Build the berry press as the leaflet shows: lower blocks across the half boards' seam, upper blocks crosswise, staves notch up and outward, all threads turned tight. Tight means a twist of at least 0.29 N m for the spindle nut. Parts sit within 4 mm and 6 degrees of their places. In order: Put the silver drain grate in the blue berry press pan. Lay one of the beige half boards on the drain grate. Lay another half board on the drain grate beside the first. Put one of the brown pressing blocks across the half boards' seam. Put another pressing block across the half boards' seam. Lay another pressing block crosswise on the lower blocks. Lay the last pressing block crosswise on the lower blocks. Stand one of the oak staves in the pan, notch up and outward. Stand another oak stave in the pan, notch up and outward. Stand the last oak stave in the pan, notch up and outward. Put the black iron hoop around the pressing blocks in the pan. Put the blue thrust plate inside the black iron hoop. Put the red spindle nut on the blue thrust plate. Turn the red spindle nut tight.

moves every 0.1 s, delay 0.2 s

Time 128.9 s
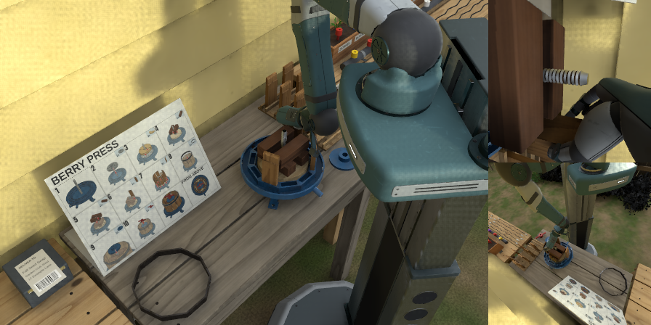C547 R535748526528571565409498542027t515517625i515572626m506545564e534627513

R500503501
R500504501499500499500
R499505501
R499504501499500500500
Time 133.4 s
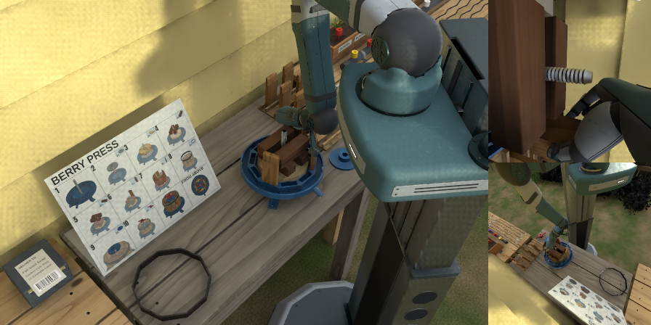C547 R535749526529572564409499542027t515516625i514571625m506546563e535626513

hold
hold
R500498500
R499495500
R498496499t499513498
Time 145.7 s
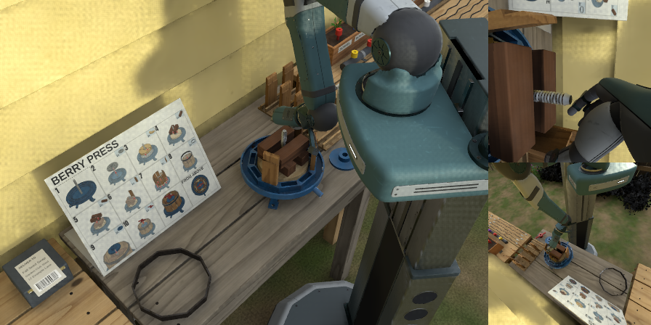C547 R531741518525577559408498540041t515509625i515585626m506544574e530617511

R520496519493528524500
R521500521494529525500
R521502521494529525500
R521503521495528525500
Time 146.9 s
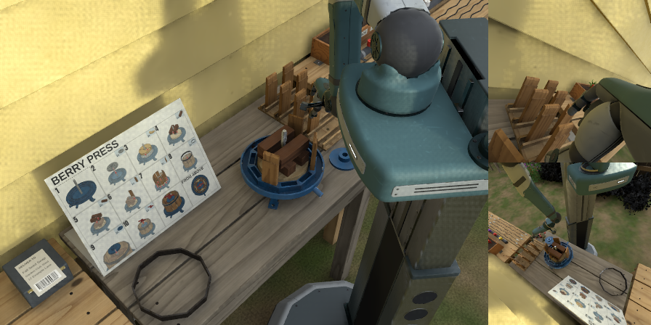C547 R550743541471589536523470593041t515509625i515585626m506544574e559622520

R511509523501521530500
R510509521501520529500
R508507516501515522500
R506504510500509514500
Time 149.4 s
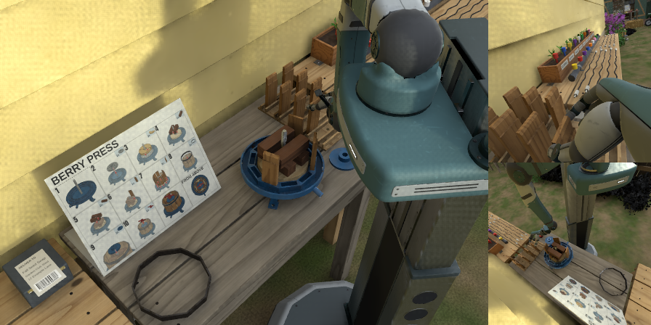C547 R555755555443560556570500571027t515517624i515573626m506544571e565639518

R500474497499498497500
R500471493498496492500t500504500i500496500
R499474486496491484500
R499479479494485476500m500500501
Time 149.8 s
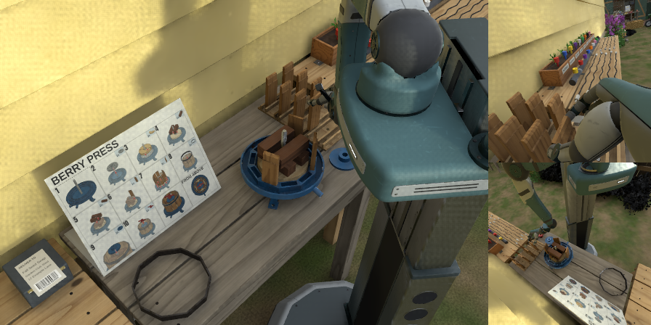C547 R555747554445563555569498572027t515516625i515572625m506544569e565629520

R498484475492481472500
R498488473492479471500
R497490473492477472500
R497492474492476473500
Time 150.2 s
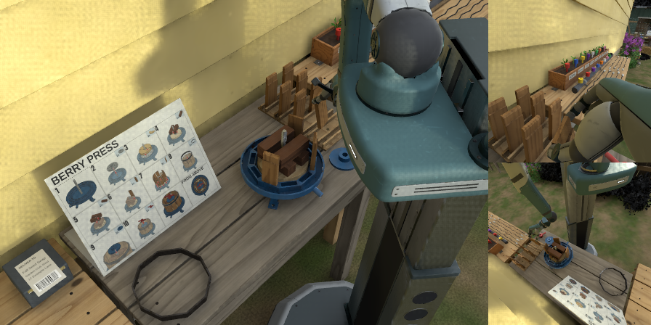C547 R555739543463586535544484588027t515516625i515573626m506544569e564615520

R496493474492475474500
R495493474493474474500
R494494475494473475500
R493495476494472477500
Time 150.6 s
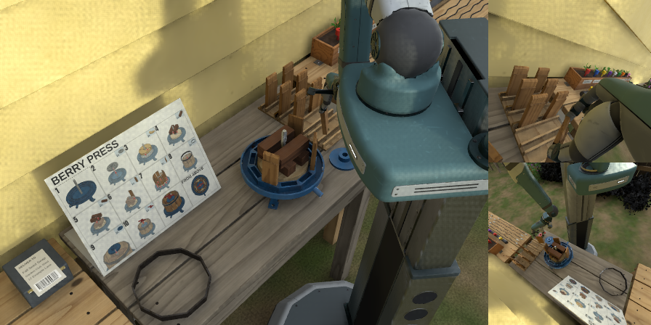C547 R555737531490598516504484599027t515516625i515573626m506544569e561605518

R489495477495471478500
R487495479497472481500
R487497485499478486500
R489498491500485491500
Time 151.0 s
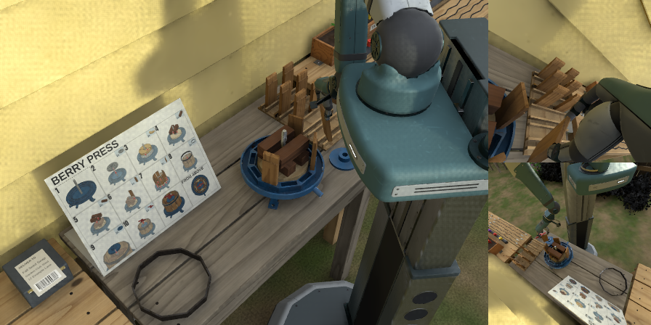C547 R553734522516598512461496592027t515516625i515573626m506544569e555599516

R494499496500492496500
R498500498
hold
R499500500499500500500
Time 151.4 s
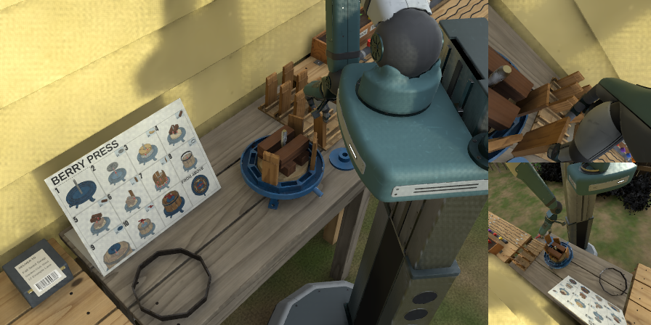C547 R550734519523596514448499585027t515516625i515573626m506544569e551598515

hold
hold
R495501497500501502500t500506499i501495499m500500501
R490502495499502504500t500510498i501491498m500500499
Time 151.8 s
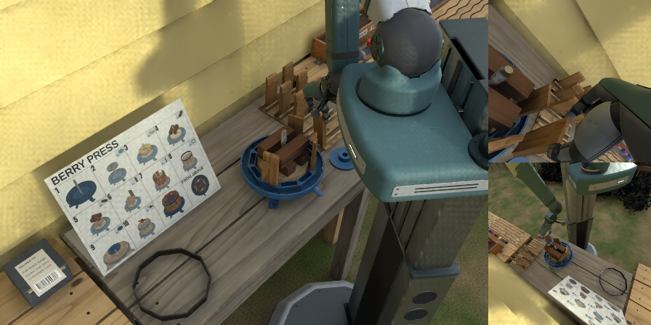C547 R550734519523596514448500585027t515516625i515573626m506544569e551598515

R485503493498503506500t500511498i501490498m500500497
R484504494498503506500i501489498
R488506496498502504500m500500497
R494507498499501502500m500500497
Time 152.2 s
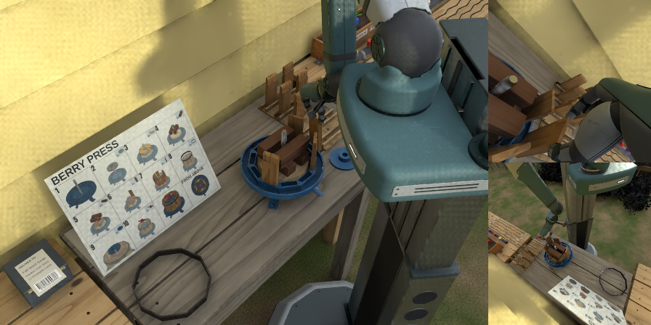C547 R545735517517598511451499587026t515517624i515572626m506544568e546599514

R498505499
Rm500501498
hold
hold
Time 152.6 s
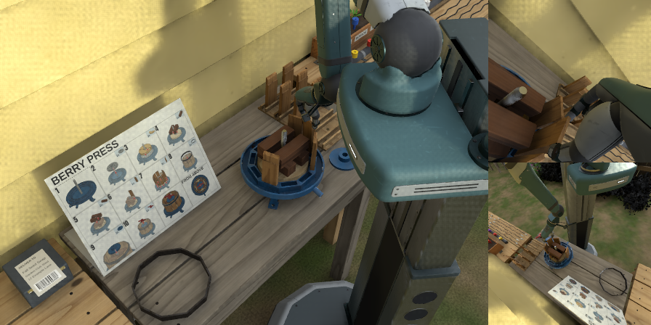C547 R543737516515598510452498588026t515517624i515572626m507544564e545602515

hold
R499500499
hold
R499500499
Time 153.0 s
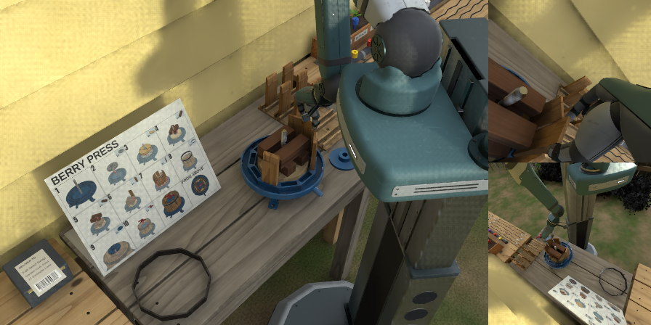C547 R543737516515598510452498588026t515517624i515572626m506545564e545602515

R499500500
hold
hold
hold
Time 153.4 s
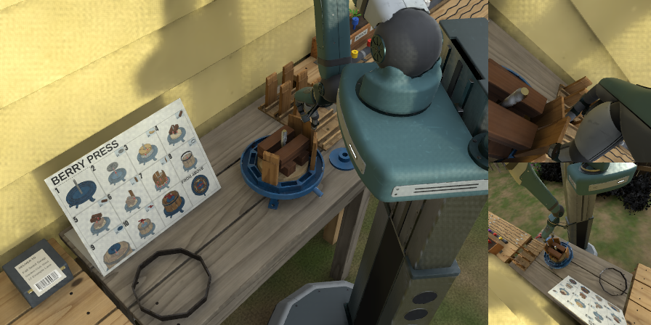C547 R543738516514598510452498588026t515517624i515572626m506545564e544602515

R500501500
R500503500500500500500
R500505500
R500506500
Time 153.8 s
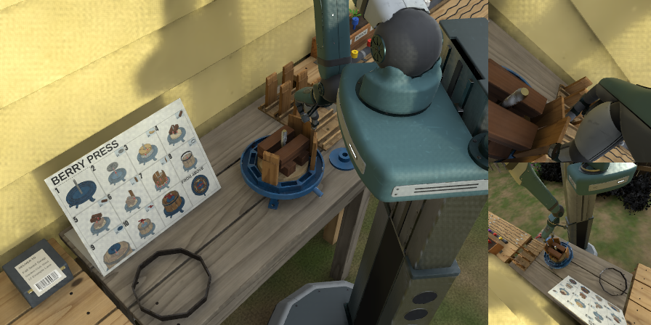C547 R542738516514598510452498588026t515517624i515572626m506545564e544602515

R500505500
R500503500
R501501500
R502500500
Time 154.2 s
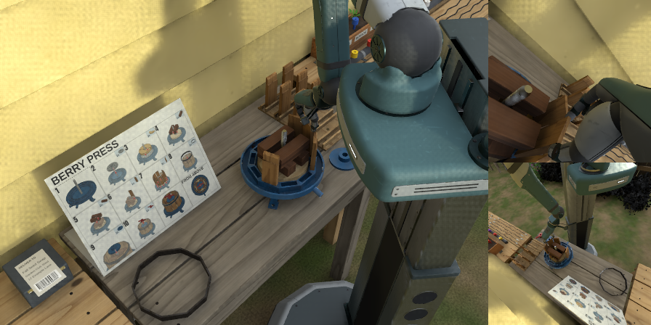C547 R542740516514598510452498588026t515517624i515572626m506545564e544604515

R503501501501500499500
R504501502
R504501502
R503501502501501500500
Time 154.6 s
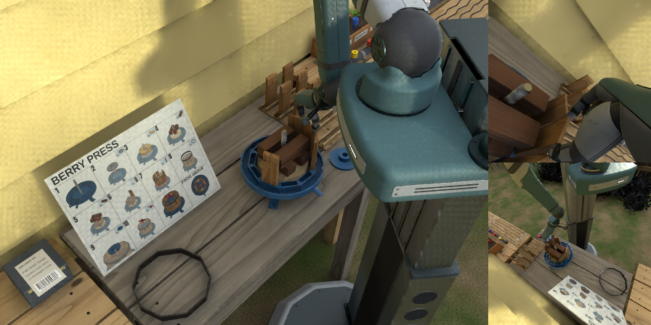C547 R544740517515598510452498587026t514517624i515572626m506545564e545604515

R502501501
hold
hold
R500500500
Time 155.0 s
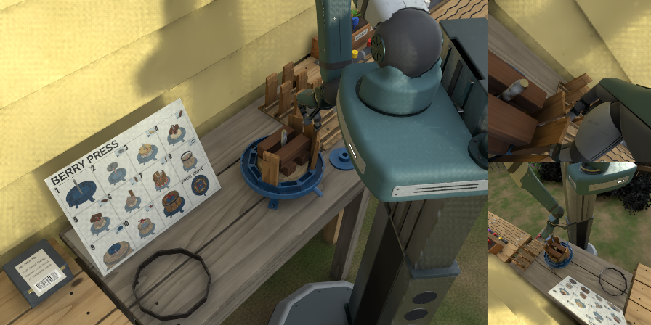C547 R545740517515598511452498588026t514517624i515572626m506545564e546605516

hold
hold
hold
R500500500
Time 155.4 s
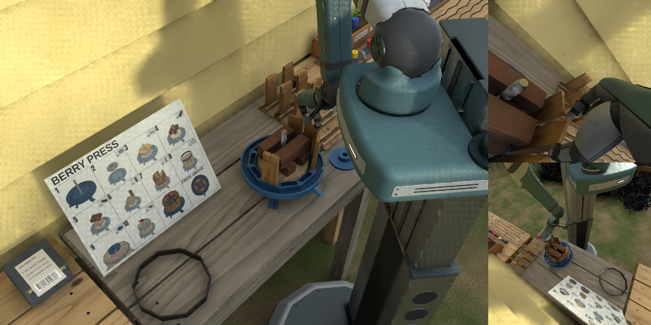C547 R545740517515598511452498588026t515517624i515572626m506545564e546605516

hold
hold
hold
hold
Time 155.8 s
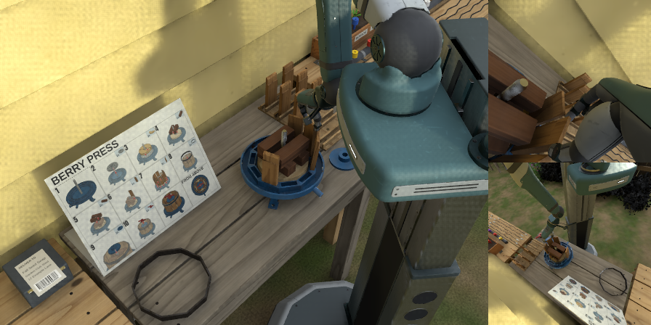C547 R545740517515598511452498588026t515517624i515572626m506545564e546605516

Rt501505499i501494499
Rt500501500i500499500
Rt500498500i500502500
Rt500496500i500504500
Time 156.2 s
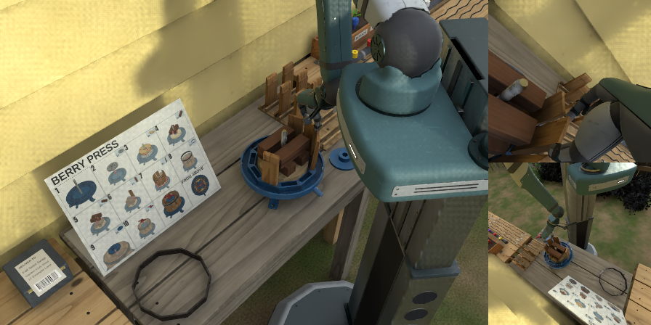C547 R545740517515598511452498588027t515517624i515572626m506545564e546605516

Rt500495500i500504500
hold
Rt499496500
Rt499496500
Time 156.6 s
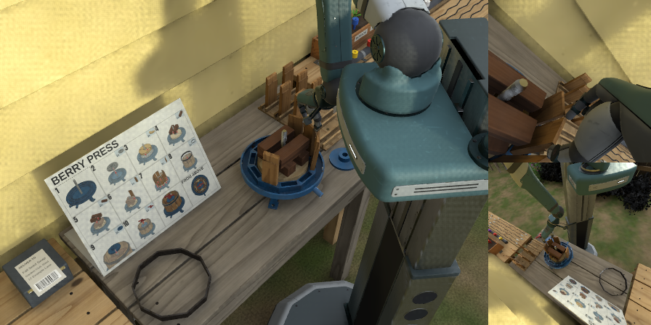C547 R545740517515598511452498588031t515514624i515577626m506545564e546604516

Rt499496500
Rt499496500
R500496500t499496500
R500488500
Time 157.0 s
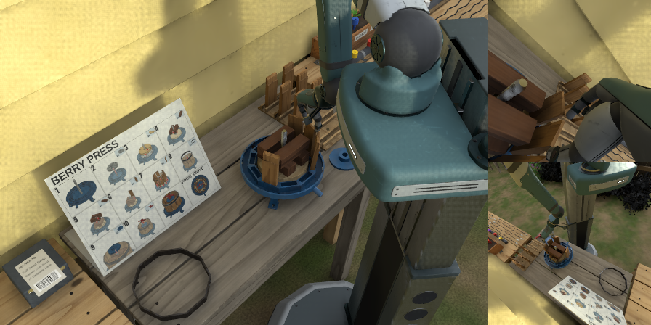C547 R545740517515598511452498588034t515512624i515578626m506545564e546604516

R501481506500503502500t500501501i500502500m500499503
R501478515501507505500t500504501m500499506
R502483530502515510500t500504500m500499507
R503493547503522516500t500503500m500500506
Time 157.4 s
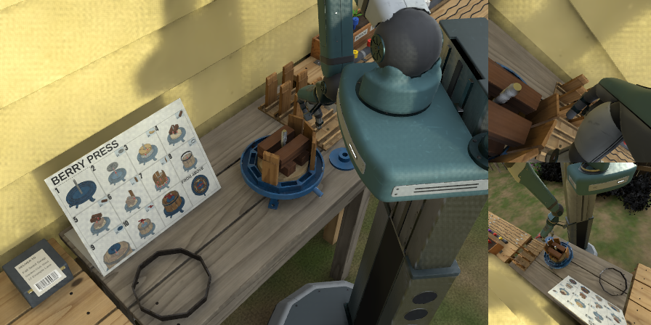C547 R545734519514598511455497589036t515510624i515579626m506544565e548597514

R504503561504527521500m500500504
R504510567505528524500m500500503
R505513568505528525500
R505515567506526526500
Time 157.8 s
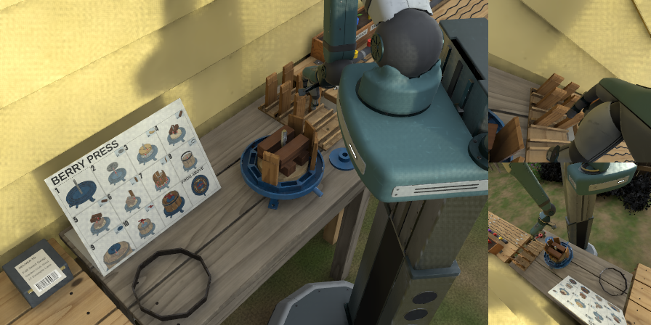C547 R545733543490598515494484599032t515514625i515579626m506544573e554598516

R505516567507525526500
R506518567507524527500
R505518567507522527500
R505519567507521528500
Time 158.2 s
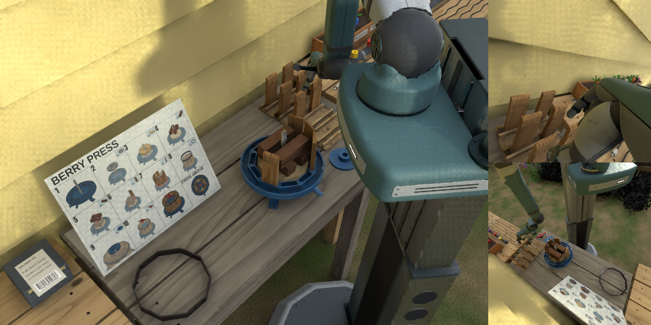C547 R545739572462587531536482592032t515514625i515579626m506544574e559612519

R505518562507518527500
R505516554507515524500
R504512542505511519500
R504508529504508513500
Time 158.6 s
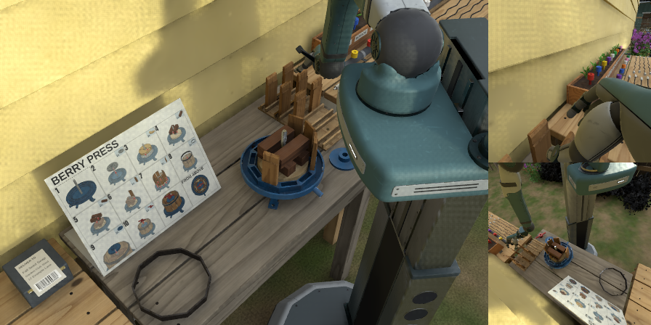C547 R546745596445568549561492579032t515514625i515579626m506544574e561632519

R503505516502504507500
R503503506501502503500
R502501501
hold
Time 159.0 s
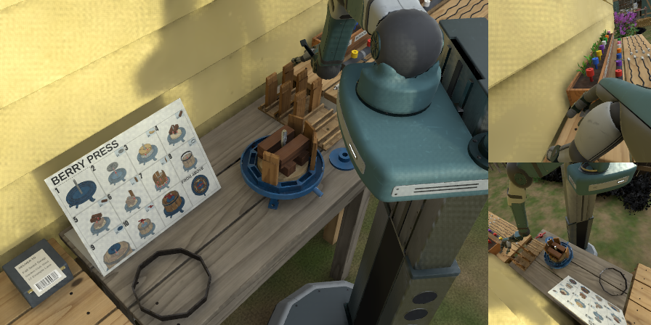C547 R546747607440556557569500572032t515514625i515579626m506544574e562641518

hold
hold
hold
hold
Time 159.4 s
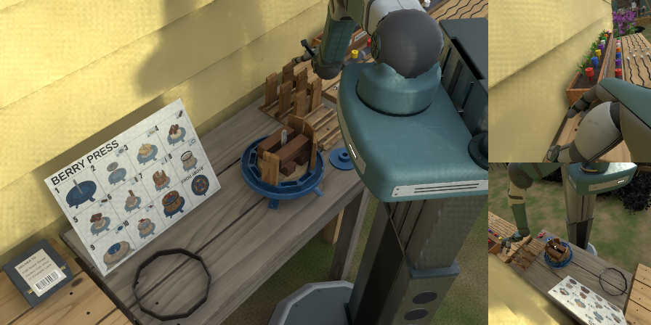C547 R547748607440556557569500572032t515514625i515579626m506544574e562641518

hold
hold
hold
hold
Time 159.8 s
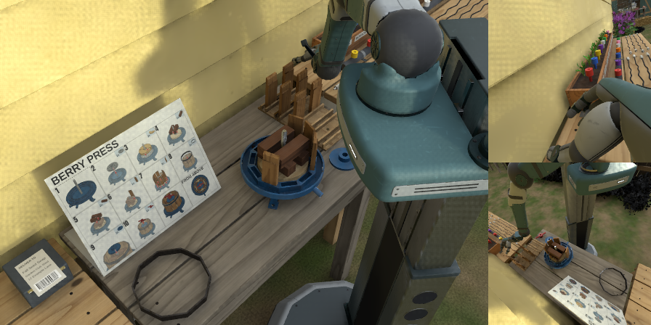C547 R547748607440556557569500572032t515514625i515579626m506544574e562641518

hold
hold
hold
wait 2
R503499493499500499500t500495500i500505500
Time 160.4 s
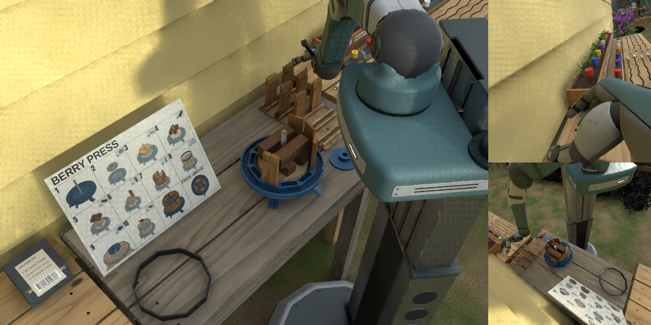C547 R547748607440556557569500572032t515514625i515579626m506544574e562641518

R507499484498500498500
R514499470497501497500
R518499458497501496500
R519499454496501496500
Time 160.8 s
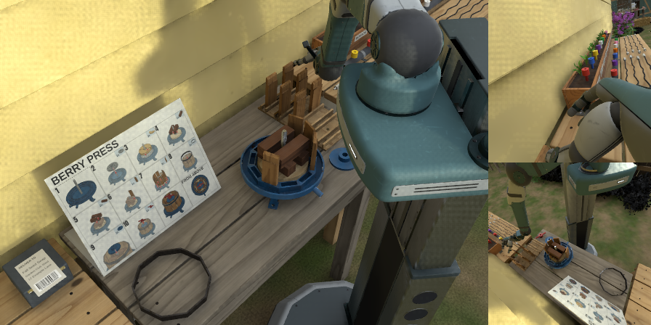C547 R551747598442559556570500572039t515510625i515584626m506544574e563636519

R518500458496501496500
R513501469497501497500
R508501479498500498500
R504500489
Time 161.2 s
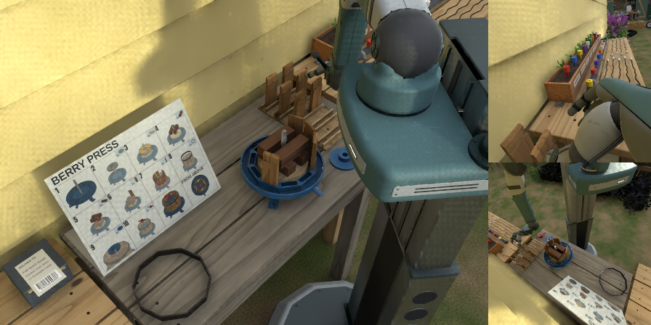C547 R558747583446565554571500571039t515509625i515584626m506544574e567629520

R501500497499500500500
R500500500
R500500500500500500500
R500500500
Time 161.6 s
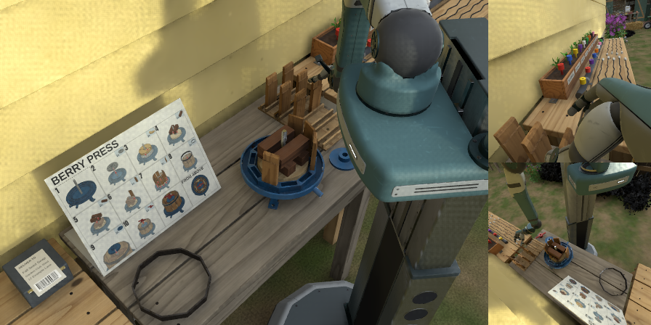C547 R558747581447566553571500571039t515509625i515584626m506544574e568628520

R500501500t500505500i500496500
R499507500
R499514500501500500500t500505500
R500518500t500504500i500495500
R500517500i500495500
